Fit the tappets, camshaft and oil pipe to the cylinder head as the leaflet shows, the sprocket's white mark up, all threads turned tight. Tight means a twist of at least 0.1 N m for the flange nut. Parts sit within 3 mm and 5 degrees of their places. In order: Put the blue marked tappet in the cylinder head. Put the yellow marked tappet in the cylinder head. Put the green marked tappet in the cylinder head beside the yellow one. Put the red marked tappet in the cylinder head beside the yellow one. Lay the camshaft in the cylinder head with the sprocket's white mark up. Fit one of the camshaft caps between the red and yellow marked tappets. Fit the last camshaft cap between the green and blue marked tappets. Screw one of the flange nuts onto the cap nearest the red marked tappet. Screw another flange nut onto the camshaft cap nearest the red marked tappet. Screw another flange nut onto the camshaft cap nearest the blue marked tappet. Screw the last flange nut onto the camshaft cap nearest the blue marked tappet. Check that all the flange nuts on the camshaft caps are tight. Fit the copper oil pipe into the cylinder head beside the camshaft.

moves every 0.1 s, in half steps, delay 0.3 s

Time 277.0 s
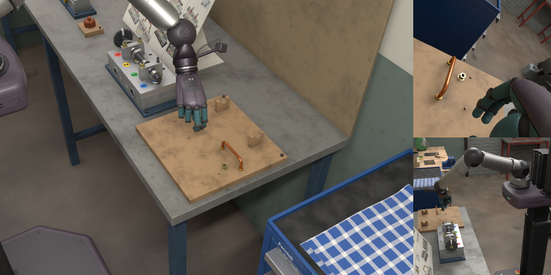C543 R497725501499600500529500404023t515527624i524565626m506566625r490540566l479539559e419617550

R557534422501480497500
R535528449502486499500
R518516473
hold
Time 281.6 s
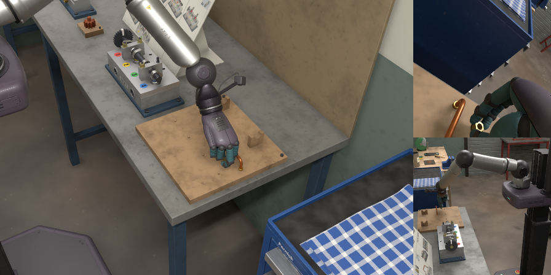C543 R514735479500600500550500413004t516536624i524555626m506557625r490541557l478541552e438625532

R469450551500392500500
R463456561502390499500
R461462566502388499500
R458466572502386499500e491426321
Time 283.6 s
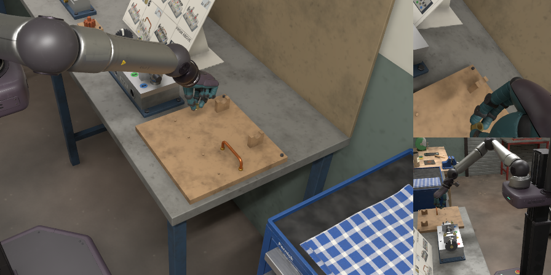C543 R494717514499600499553501585004t515536624i524555626m506557625r490542556l478541551e431624430

R446482585502386499500
R446482585502386499500
R446482585502386499500e566528615
R446484585501388502500e564520629
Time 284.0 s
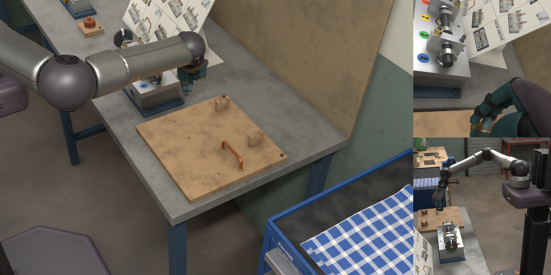C543 R486714527500600499497501600004t515536624i524555626m506557625r490542556l478541551e437642433

R446484585501388502500e559514641
R448484584501388502500e552506650
R450486583500388500500e542502656
R449488581500388500500e533498660
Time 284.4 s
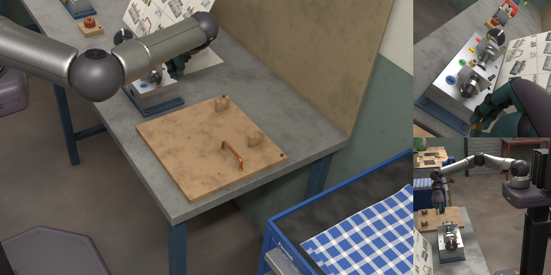C543 R479712540500600500441500581004t515536624i524555626m506557625r490542556l478541551e447647449

R452492578500390500500e522496661
R454494570500396500500
R464502554500412500500t500509497i498493497r500501499
R474504538500434500500
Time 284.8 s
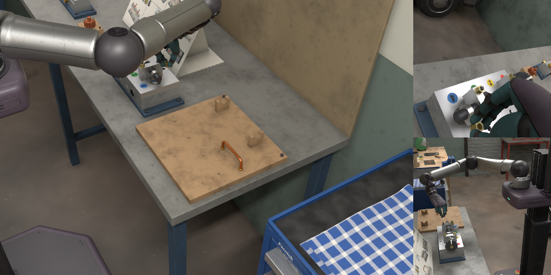C543 R471710553500600500406500534004t515536624i524555626m506557625r490542556l478541551e454648471

R486504521498460501500e495480561
hold
hold
hold
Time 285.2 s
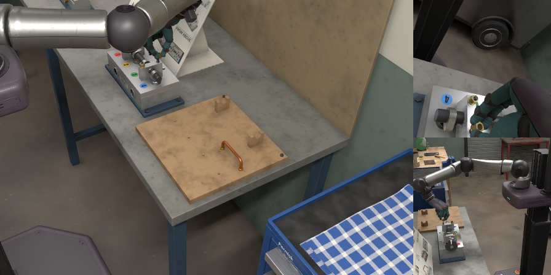C543 R465710562500600500401500485004t514536624i523554625m506557625r490543556l478541551e455647491

hold
hold
R500504496
R500508496t503510497i499495498
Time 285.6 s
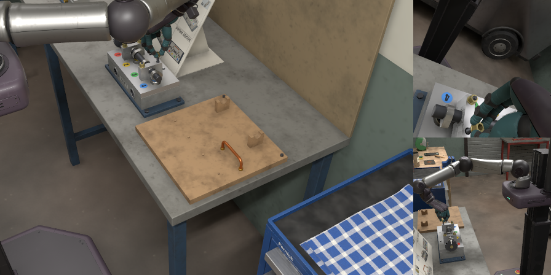C543 R465710563499600500403499477004t514536624i523554625m506557625r490543556l478541551e455644495

R500514496
R498516496
R497516499
R497516499
R497512499
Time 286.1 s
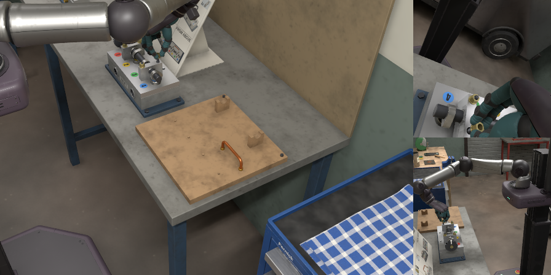C543 R465711563499600500403499477004t515536624i524554625m506557625r490543556l478541551e455645495

R497506499
hold
hold
R497500499501544497500t502512497i498493498m500493497
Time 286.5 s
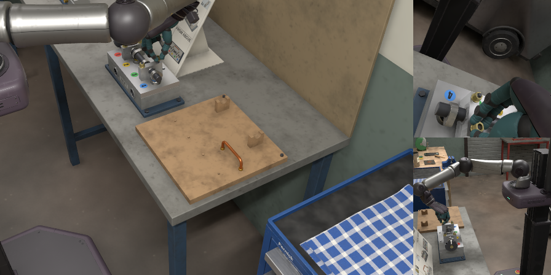C543 R465714563499600500403499477004t515536624i524554625m506557625r490543556l478541551e455646495

R497500499501590497500t502516495i498491497m500491496e505508415
R499500498502630499500t502517494
R499500498500648500500i498491496
R499500498501654502500e484486351
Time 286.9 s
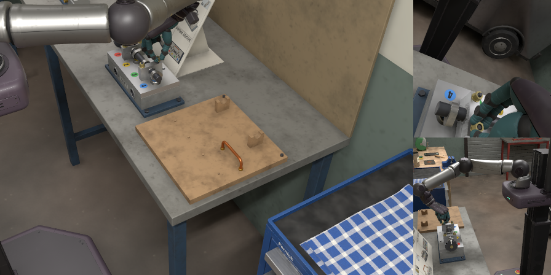C543 R465714563500600500402500480005t515536624i524554625m506557625r490543556l478541551e455646495

R499500498501658502500
R499500498503658501500e468442373
R499498498503656501500
R500500500504640500500
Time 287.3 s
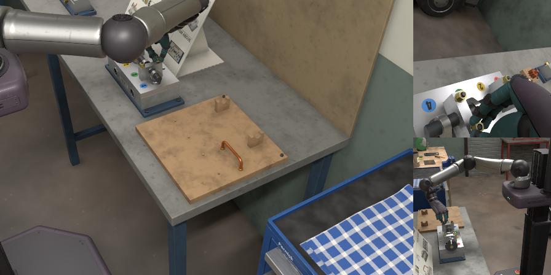C543 R464715563501600499412501548004t515537624i524553625m506558625r490543556l478541551e455645475

R498500501504624498500
R497502499504608498500
R497502499502594499500
R496502497503580501500
